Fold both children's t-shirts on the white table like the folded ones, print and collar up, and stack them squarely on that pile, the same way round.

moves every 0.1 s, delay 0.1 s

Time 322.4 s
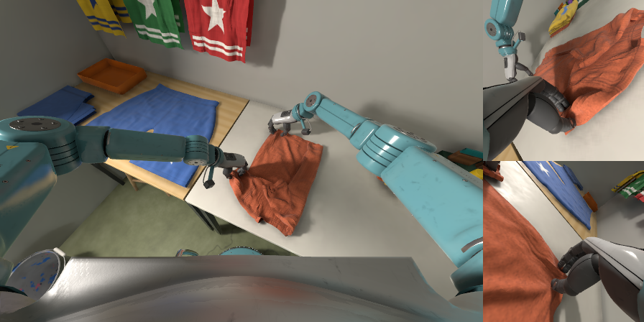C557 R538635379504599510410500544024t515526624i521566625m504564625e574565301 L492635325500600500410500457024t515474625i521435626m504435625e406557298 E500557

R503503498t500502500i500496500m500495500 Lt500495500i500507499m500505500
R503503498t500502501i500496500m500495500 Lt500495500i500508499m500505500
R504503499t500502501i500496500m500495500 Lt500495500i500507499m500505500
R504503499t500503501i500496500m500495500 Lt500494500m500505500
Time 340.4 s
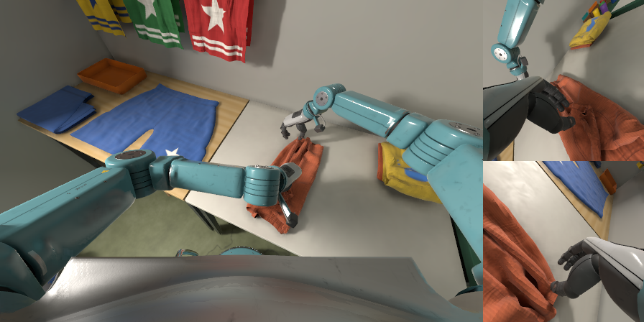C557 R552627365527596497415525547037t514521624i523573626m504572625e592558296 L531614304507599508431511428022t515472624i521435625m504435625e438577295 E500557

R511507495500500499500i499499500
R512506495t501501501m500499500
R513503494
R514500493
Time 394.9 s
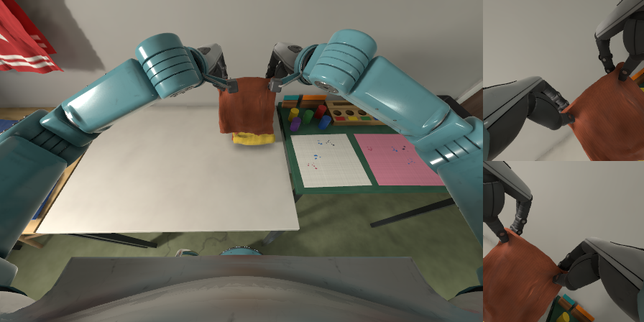C557 R517561359478589541487456589003t516534625i522551626m509552627e596556295 L485561357518589543495544410003t516467625i522449626m505450627e407556299 E500557

R506499520503502501500 L505499521503502500500
R506499521503502501500 L506499522503502499500
R506499522503502501500 L505499524504501499500
R505499524504501501500 L505500525504500499500e507497504
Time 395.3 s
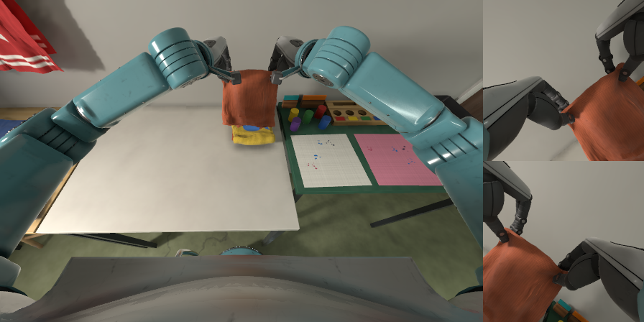C557 R520560368479587545489452587003t516534625i522551626m509552627e596556295 L487560367519587546493548412003t516467625i522449626m505450627e410556300 E500557

R505500525505501501500 L505501525504500499500
R506500526505501501500e497499502 L505500526505500499500
R506500527505501501500 L506500527505500499500
R506501527505501501500 L506501528505499499500
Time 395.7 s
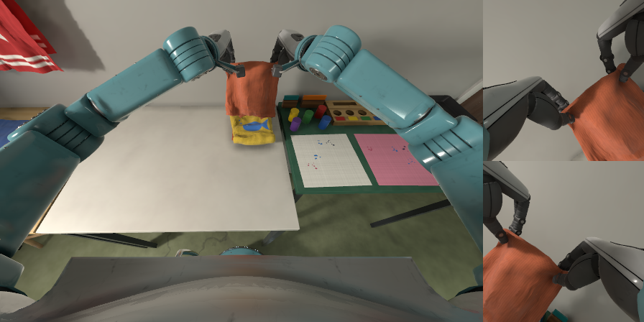C557 R522560379479584551491447584003t516534625i522551626m509552627e594556296 L489560378520584551494553416003t516467625i522449626m505450627e414555302 E500557

R505502527505500501500 L505502528505499499500
R505502528505500501500 L504502527505499499500
R504502528505501501500 L503501527505499499500
R503501527505501501500 L502501527505499499500
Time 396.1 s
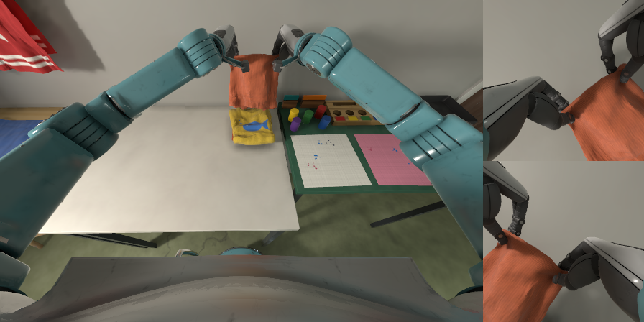C557 R524561391478580556492441581003t516534625i522551626m509552627e591557298 L491561391520580557496559419003t516467625i522449626m505450627e420555303 E500557

R502502526505501501500 L502502526505500499500
R502503525505501501500 L501503525505500499500e513497503
R501504524505501501500 L501504524505499499500e514498502
R501504523505501501500 L501505523505499499500e516500502
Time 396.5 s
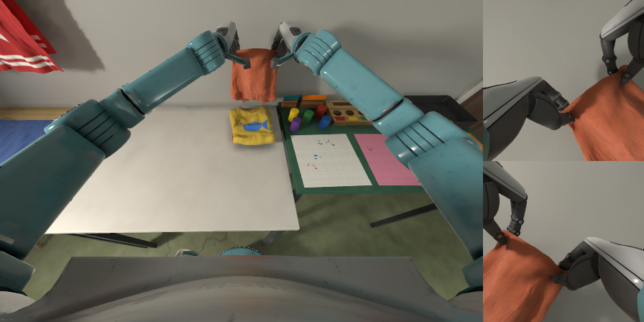C557 R525562403478576562494436577003t516534625i522551626m509552627e585557300 L492562402521576562497564423003t516467625i522449626m505450627e427555305 E500557

R501505522505500501500 L501505522505499499500e517500502
R501505520505500501500 L500505520505499499500
R501505518504501501500 L500506518505499500500
R500506517504501501500 L500506517504499500500
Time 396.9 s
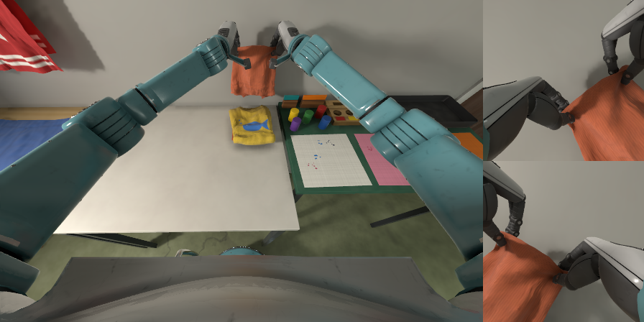C557 R525564412477571567496431572003t516534625i522551626m509552627e578558302 L492564412521571567499569428003t516467625i522449626m505450627e434554306 E500557

R500506516504501501500 L500505516503500499500
R500505513503501500500 L500504513503500499500
R500503507502500500500 L500503507
L500501502
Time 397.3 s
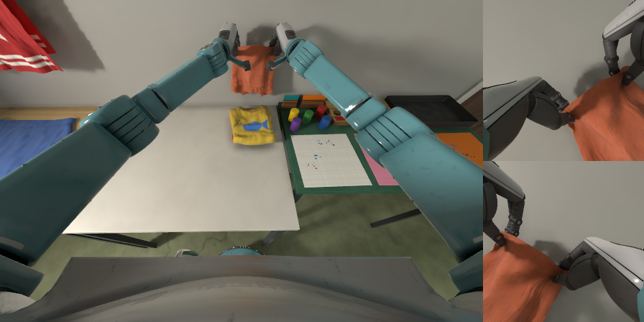C557 R525566418477568570497428569003t515534625i522551626m509552627e571558304 L492566418521568570499572431003t516467625i522449626m505450627e442553306 E500557

R500500500
hold
hold
hold
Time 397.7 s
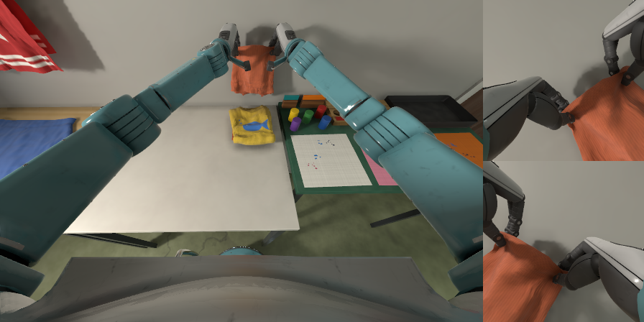C557 R525566419477567570497428569003t515534625i522551626m509552627e570558304 L492566418521568571499572431003t516467625i522449626m505449627e443553306 E500557

hold
hold
hold
hold
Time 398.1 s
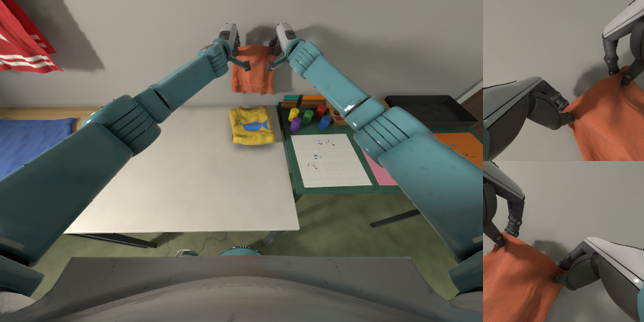C557 R525566419477567570497428569003t515534625i522551626m509552627e570558304 L492566418521568571499572431003t516467625i522449626m505449627e443553306 E500557

hold
hold
hold
hold
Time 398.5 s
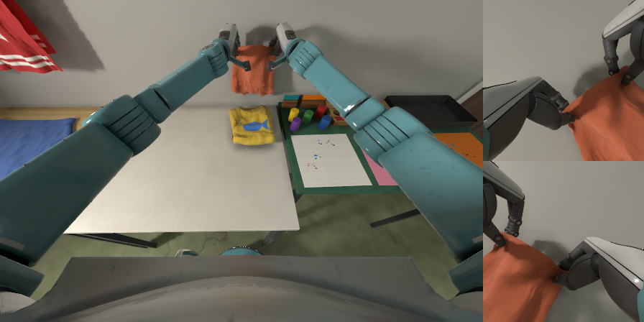C557 R525566419477567570497428569003t515534625i522551626m509552627e570558304 L492566418521568571499572431003t516467625i522449626m505449627e443553306 E500557

hold
hold
Le499496501
Le497492502
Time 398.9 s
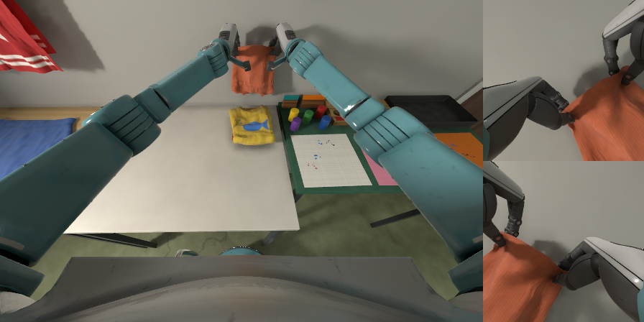C557 R525566419477567570497428569003t516534625i522551626m509552627e570558304 L492566418521568570499572431003t516467625i522449626m505449627e443553306 E500557

Le496489503
R500500500 Le496487503
Le496487503
Le497487503
